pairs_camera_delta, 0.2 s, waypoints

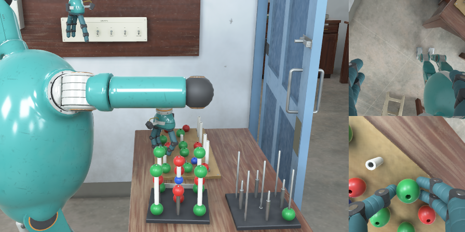R -37 125 1505, -1 94 34, -75 -23 63, 28, tips 0 -22 145, 12 22 146, -12 23 147. L -398 -332 1705, 0 94 34, 61 27 -74, 126, tips 0 75 145, 12 -74 147, -12 -74 147. Base. Camera 657, 1 -94 -34

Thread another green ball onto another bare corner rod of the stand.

R: position x=+10 y=-25 z=-20 grip=-15 thumb thumb_x=+0 thumb_y=+8 thumb_z=-2 index index_x=+0 index_y=-5 index_z=-1 middle middle_x=+0 middle_y=-7 middle_z=-2 | L: position x=+0 y=+0 z=+0 rotation rx=+0.0 ry=+0.0 rz=+0.1 | base forward=+0 left=+0 turn_left=+0.0
